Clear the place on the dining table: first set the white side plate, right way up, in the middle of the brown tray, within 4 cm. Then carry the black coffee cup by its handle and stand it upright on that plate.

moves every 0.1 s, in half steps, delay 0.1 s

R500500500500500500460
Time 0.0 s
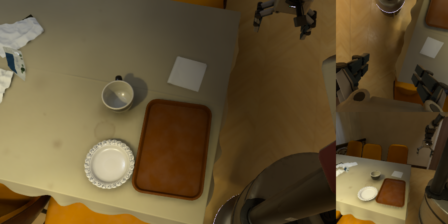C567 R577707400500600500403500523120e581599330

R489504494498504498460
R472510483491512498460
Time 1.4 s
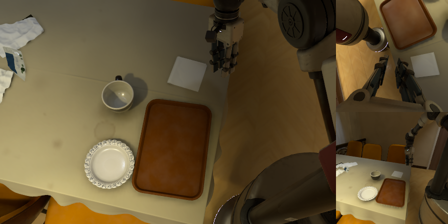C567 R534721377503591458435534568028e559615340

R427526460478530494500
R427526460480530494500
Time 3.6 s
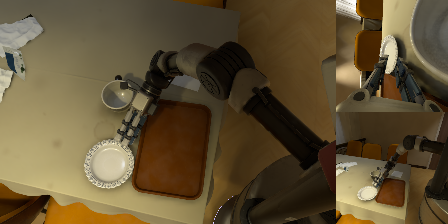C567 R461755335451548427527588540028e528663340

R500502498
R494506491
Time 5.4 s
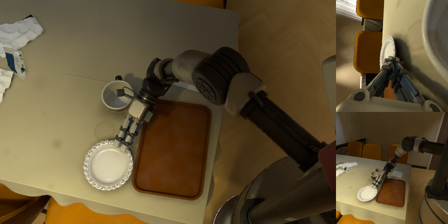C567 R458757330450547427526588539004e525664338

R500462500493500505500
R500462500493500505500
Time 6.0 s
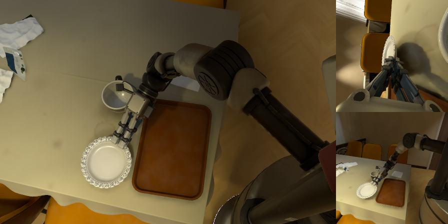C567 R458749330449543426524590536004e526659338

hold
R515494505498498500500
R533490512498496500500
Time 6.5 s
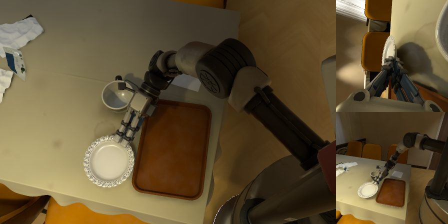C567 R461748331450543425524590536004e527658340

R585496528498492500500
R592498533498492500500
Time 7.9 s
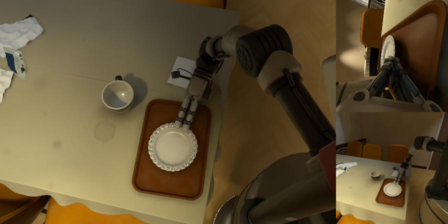C567 R506758346461542418517591538004e550665354

hold
hold
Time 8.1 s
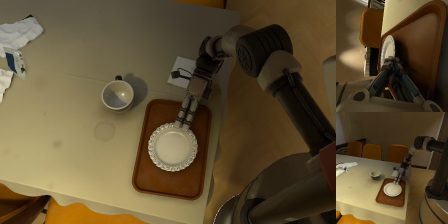C567 R506758346461542418518591538004e550665354

hold
hold
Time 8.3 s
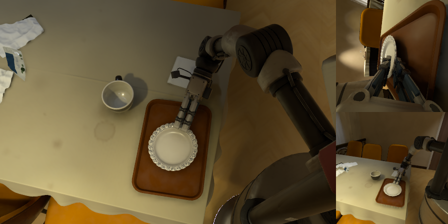C567 R506758346462543418518591538018e550664354

R501498504
R507492517502504502500
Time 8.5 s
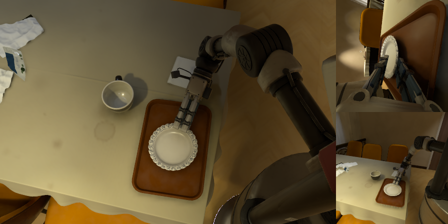C567 R506758346462543418518590538028e550664354

R513484532507510503500
R504468542514514507500
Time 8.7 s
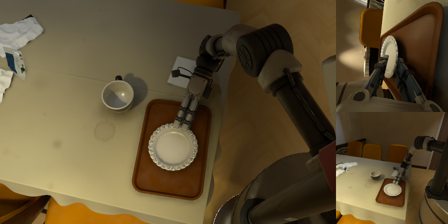C567 R507757348461543419518590539028e551664354

R492456542522514510516
R477454539529510511500
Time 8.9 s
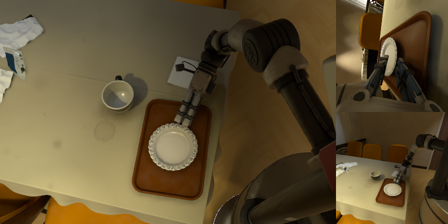C567 R508754352455546423518589542028e554659355

R467458537533508512500
R458466537535506511500
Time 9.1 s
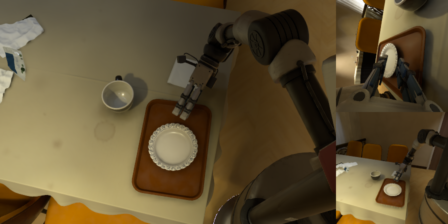C567 R505749356450551430517585550036e555651354

R454470538535504509500
R453474538535502509500
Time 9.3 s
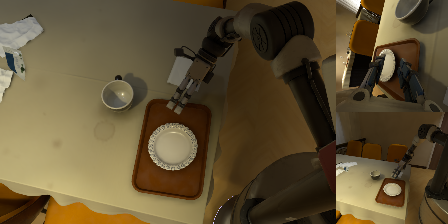C567 R501745360447558438515578561044e554644352

R453476538535502509500
R451480538535502509500
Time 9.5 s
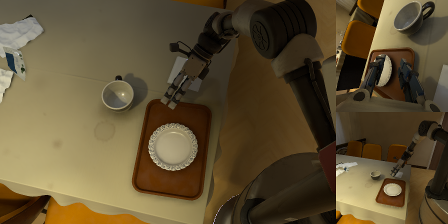C567 R496743364444563446513570570044e552639350

R449482539535502509500
R449484541536502507500
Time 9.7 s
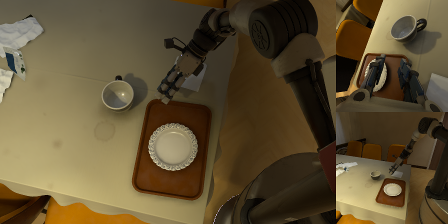C567 R491740368442568455511561578044e551635348

R447484541536500507500
R447486539536500505500
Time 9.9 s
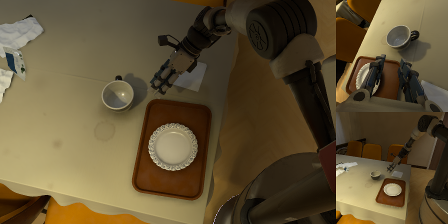C567 R486739373440571465510551586044e549632346

R443486542536500505500
R441488542538500505500
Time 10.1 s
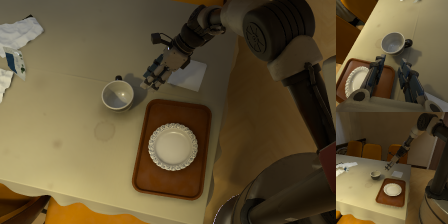C567 R480737377438574474509540591044e547630344

R442492544538500505500
R441496542535502503500
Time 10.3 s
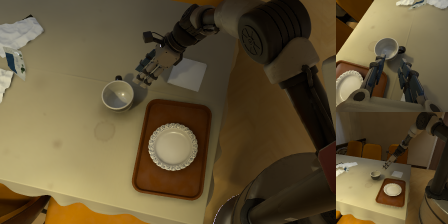C567 R474736382437576484508527596044e544629342

R442500538533500502500
R449508529527500501500
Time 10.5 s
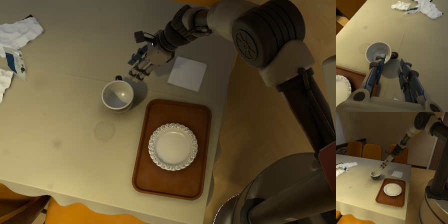C567 R468735386436577494508514599044e541630340

R457516521519500502500
R476514511
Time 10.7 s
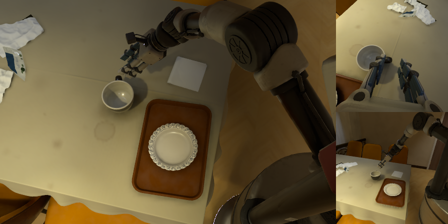C567 R462736390436577502508504600044e538631339

R493506504
R502500500500500500500
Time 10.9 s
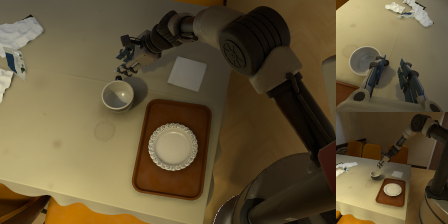C567 R459737391436577505507500600044e536633339

hold
R500500500
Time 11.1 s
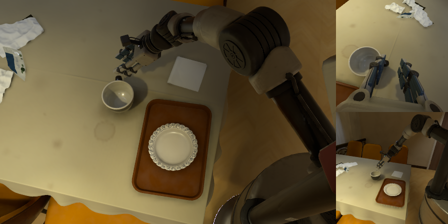C567 R459737391436577505507500600044e536633339

R496500501
R480500502
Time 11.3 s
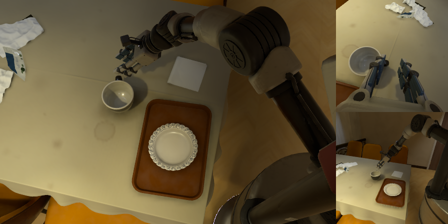C567 R459737391436577505507500600044e536633339

R464502501
R449506502
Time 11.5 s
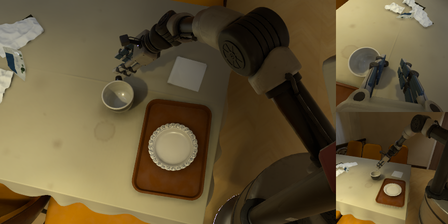C567 R457737391436577505507500600044e535634339

R448510504
R454520505
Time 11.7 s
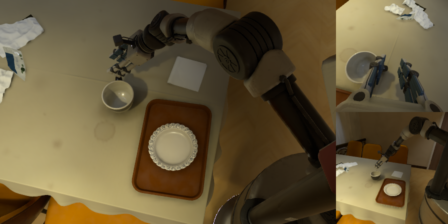C567 R452738392436577504507500600044e533637338

R464528503
R478532500
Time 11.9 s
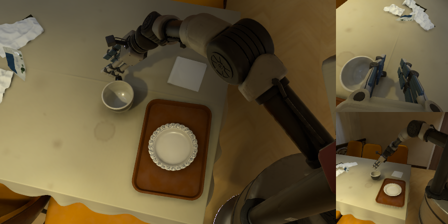C567 R447740392436577504507500600044e530642338

R492528502
R509520506
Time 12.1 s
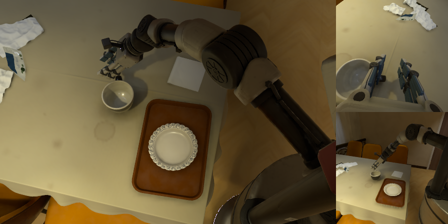C567 R444743392436577504507500600044e529646338

R523510512
R538504515500496502500
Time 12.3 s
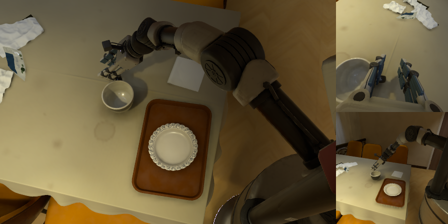C567 R445746393436577504507500600044e529648339

R545500513500492502500
R550500506501488504500
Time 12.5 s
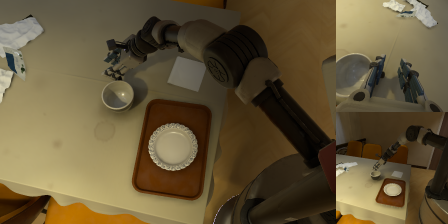C567 R449746394435576504506500600044e531648340

R551498498502486508500
R547500489500486508500
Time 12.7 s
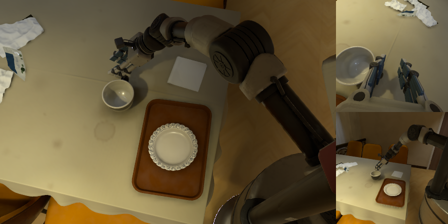C567 R454746395434575502502500600044e534646342

R536500485499486506500
R525502483499488506500
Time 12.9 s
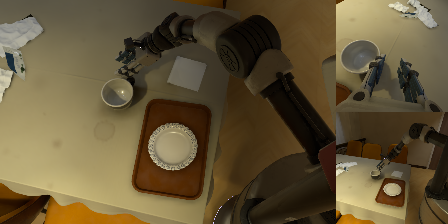C567 R459746394432573498497500600044e537644344

R517502484499490504500
R511500492498494502500
